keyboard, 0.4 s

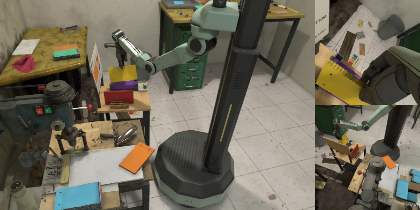R -246 870 1579, 14 94 -32, -7 33 94, 7, tips 20 43 148, 31 69 150, 8 70 150, -13 52 68. Base. Camera 1561, 2 62 79, 100 -3 0

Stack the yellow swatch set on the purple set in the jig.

> a4 f16 s1 j1 x7 thumb 0 -1 1
